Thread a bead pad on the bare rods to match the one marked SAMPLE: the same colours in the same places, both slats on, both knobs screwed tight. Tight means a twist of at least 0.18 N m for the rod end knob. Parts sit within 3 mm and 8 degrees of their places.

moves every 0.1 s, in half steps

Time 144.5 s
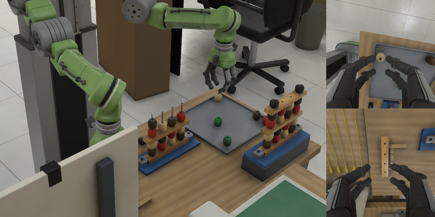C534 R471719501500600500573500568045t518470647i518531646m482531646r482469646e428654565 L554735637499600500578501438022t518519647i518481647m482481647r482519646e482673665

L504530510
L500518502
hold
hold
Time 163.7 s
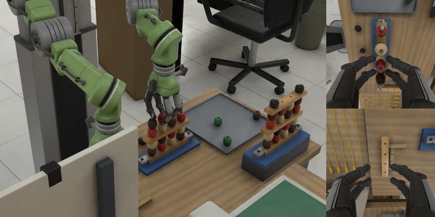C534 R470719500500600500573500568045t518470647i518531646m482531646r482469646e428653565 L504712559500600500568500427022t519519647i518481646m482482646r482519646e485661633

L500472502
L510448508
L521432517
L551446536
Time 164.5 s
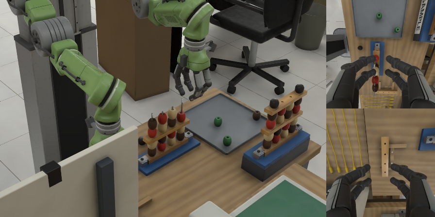C534 R471719501500600500573500568045t518470647i518531646m482531646r482469646e428653565 L527700574500600500569500427022t519519647i518481646m482482646r482519646e491657639

L592520563
L590532562
L587542558500498498500
L585548558
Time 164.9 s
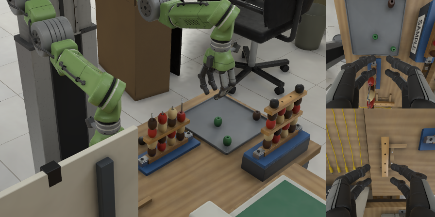C534 R470719500500600500573500568045t518470647i518531646m482531646r482469646e428653565 L547708586499600500569500428022t519519647i518481646m482482646r482519646e497661643

L585548556
L585550556
L585552556
L583550557500498498500
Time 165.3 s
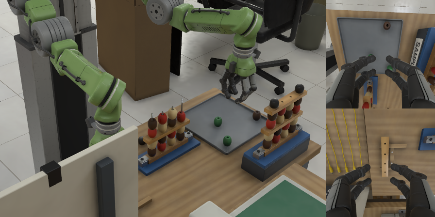C534 R471719501500600500573500568045t518470647i518531646m482531646r482469646e428653565 L565719598499600500569501428022t519519647i518481646m482482646r482519646e504664645

L583550555
L580550553
L573552548
L555552537
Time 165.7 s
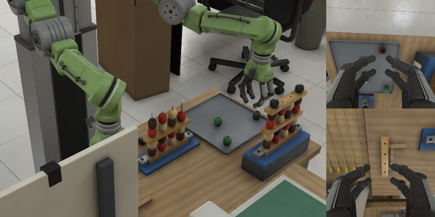C534 R471719501500600500573500568045t518470647i518531646m482531646r482469646e428653565 L582730609498600500570501428022t519519647i518481646m482482646r482519646e514664646

L532550523
L514540512
L503528504
L498514498
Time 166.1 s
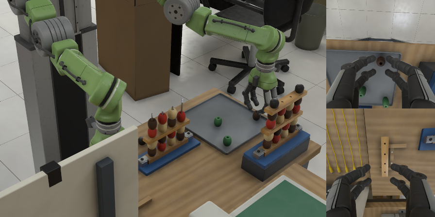C534 R471719501500600500573500568045t518470647i518531646m482531646r482469646e428653565 L585738611499600500570500428022t519519647i518481646m482482646r482519646e517664646

hold
hold
hold
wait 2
L496498501
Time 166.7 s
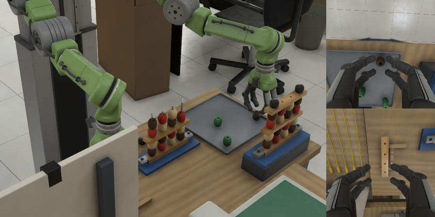C534 R471719501500600500573500568045t518470647i518531646m482531646r482469646e428653565 L585739611500600500570500428022t519519647i518481646m482482646r482519646e517664646

L496496499
hold
hold
hold
R499510506 L498514500t500495500i500504500m500504500r500496500
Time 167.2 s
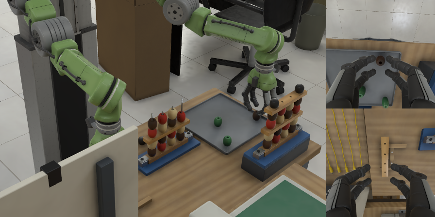C534 R471719501500600500573500568045t518470647i518531646m482531646r482469646e428653565 L585738610500600500570500428022t519519647i518481646m482482646r482519646e517664646

R502526512 L496528499
R503548520 L498530498t500495500i500504500m500505500r500496500
R506564523500502498500 L498524500t500495500i500504500m500505500r500496500
R503566520 L498512502t500495500i500504500m500505500r500496500
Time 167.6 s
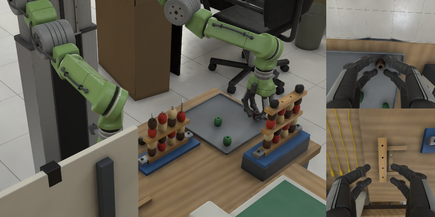C534 R472728504500600500574500568045t518470647i518531646m482531646r482469646e428657567 L585744610500600500570500428011t519513647i518485646m482487647r482514646e518664645

R502556512 Li500504500r500496500
R499540506 Lt500498499m500502499
R499526504 L498498500t500497499i500504499m500504499r500496499
R498510502 Lt500497499
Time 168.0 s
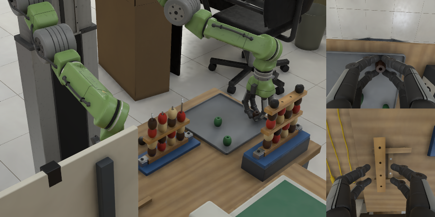C534 R472738505500600500574500567045t518470647i518531646m482531646r482469646e428660567 L584745610500600500570500428003t519509646i518489646m482491646r482511646e518664646

L498496500
L498486500i500502499m500503499r500498499
R498498500 L498472500
L494448499
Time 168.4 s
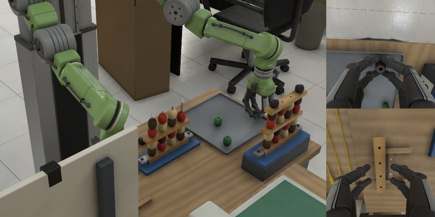C534 R472738506500600500574500568045t518470647i518531646m482531646r482469646e428660567 L584742610500600500570500428000t519507646i518491645m482493646r482509645e517664646

L487430494m500501500
L462428480
L437436466
L421444457
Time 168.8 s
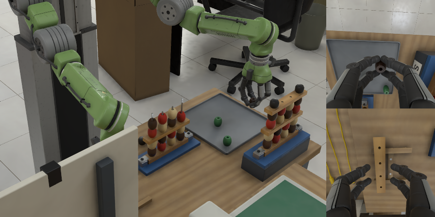C534 R472738506500600500574500568045t518470647i518531646m482531646r482469646e428660567 L577728606501600499570499428000t519507646i518491645m482493646r482509645e510665647

Re502496498 L417450454e460508493
L415452452t499500500
L417454454i500500501r500500501
L417454454500502502500
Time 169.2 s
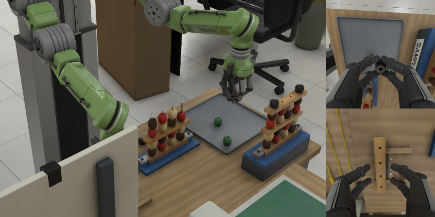C534 R472738505500600500574500568045t518470647i518531646m482531646r482469646e428660567 L560718596501600500570499428000t518508646i518491646m482493646r482509646e501666646

L417452454
L417452454m500500499
L415454454t500501500m500499500
L415454454501502504500r500501500
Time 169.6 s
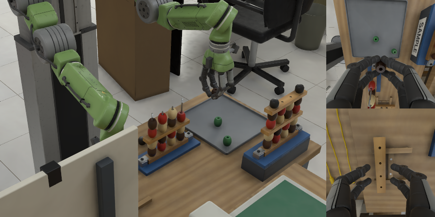C534 R472738505500600500574500568045t518470647i518531646m482531646r482469646e428660567 L542708586501600500569499428001t518508646i518491646m482492646r482509646e495663645

L417454454i500499500
L421456455
L426460458m500501500r500500499
L437470466t500499499i500501499m500502499r500498499
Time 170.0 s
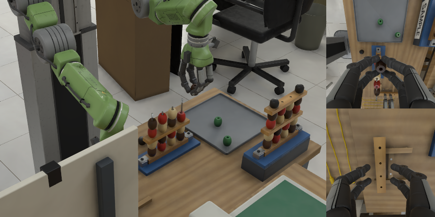C534 R472738505500600500574500568045t518470647i518531646m482531646r482469646e428660567 L526698576501600500569499427002t518509646i518491646m482492646r482509646e490658642

L449484474t500498500i500503499m500503499
L469498485t500498500r500498499
L484508493
L494508499
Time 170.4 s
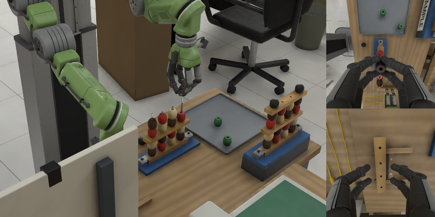C534 R472738505500600500574500568045t518470647i518531646m482531646r482469646e428660567 L518697572500600500569500427000t518508646i518492646m482493646r482508645e489656640

Li500500499m500501500r500499500
Lt500500499i500499500r500500501
Lt500501500m500499500
hold
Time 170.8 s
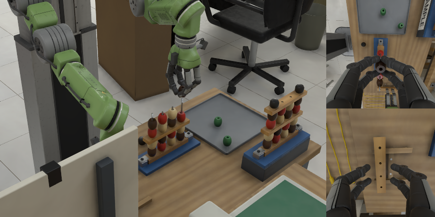C534 R472738505500600500574500568045t518470647i518531646m482531646r482469646e428660567 L518698572500600500568500427001t519508646i518491646m482492646r482509646e489657640

Lm500500499
R500498502 Lt500499500i500501500m500501500r500499499
R501498504 L501500504
hold
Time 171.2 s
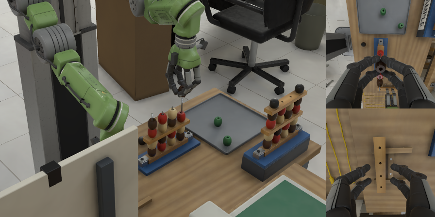C534 R472738506500600500574500568045t518470647i518531646m482531646r482469646e428660567 L518698572500600500568500427001t519508646i518491646m482492646r482508646e489657640

hold
Li500499500r500501500
Lt500501500
L498500502m500499500
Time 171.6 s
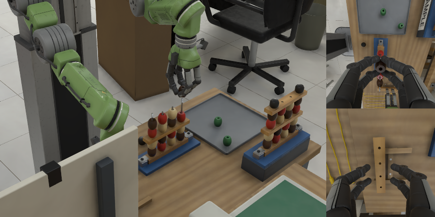C534 R472738506500600500574500568045t518470647i518531646m482531646r482469646e428660567 L518698572500600500568500427001t519508646i518491646m482492646r482509646e489657640

L500504502
L501508504t500499500i500501500m500501500r500499500
L501512504t500498499i500502499m500503499r500498499
L499518504i500503499r500497499
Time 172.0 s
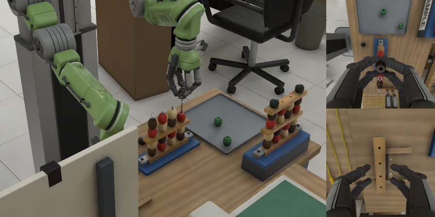C534 R472738506500600500574500568045t518470647i518531646m482531646r482469646e428660567 L518700572500600500568500427001t519508646i518491646m482492646r482509646e489658641

L498522502i500502499m500502499r500498499
L498532502r500499500
L500546502r500498500
L500550502500500498500
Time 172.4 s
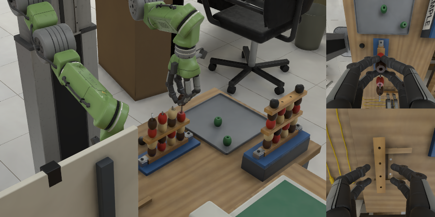C534 R472738506500600500574500568045t518470647i518531646m482531646r482469646e428660567 L518707572499600500568501427000t519508646i518492645m482493646r482508646e488661641

L498538502
L498522502
Lr500499499
Li500501500
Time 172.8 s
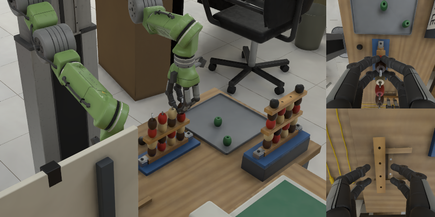C534 R472738506500600500574500568045t518470647i518531646m482531646r482469646e428660567 L518713572500600500568500427000t519508646i518492645m482493646r482508646e488664642

L498500502
hold
hold
R500514500500498500500t500506500i500495501m500495501r500505501 Lt499500500i500500499m500501500
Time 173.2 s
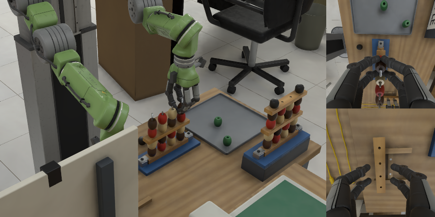C534 R472738506500600500574500568045t518470647i518531646m482531646r482469646e428660567 L518713572500600500568500427000t519508646i518492646m482493646r482508645e488664642

R500528500t500512500i500490501m500490501r500510501 Lt500505500i500496500m500496500r500504500
R498530502t500511500i500488500m500488500r500512500 L500496502t500510501i500491501m500490501r500509501
R500524502500500500500t500506500i500494500m500494500r500506500 L500494502t500510501i500490501m500489501r500510501
R498514502t500501499i500498499m500498499r500502499 L498484502
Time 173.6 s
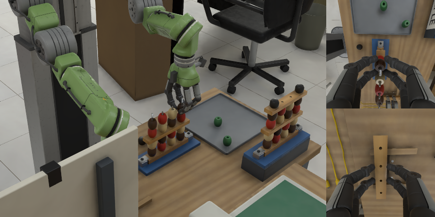C534 R472744505500600500573500568026t518480647i518522647m482521647r482479647e429660566 L518713572500600500568500427016t519517646i518485646m482485646r482515646e488663642

Rt500505498i500493498m500494498r500506498 L501470504m500496500
Rt500509497i500488496m500489496r500511496 L512450510
Rt500509497i500487496m500488496r500511496 L526442520
Rt500509497i500486495m500487496r500512496 L553470537
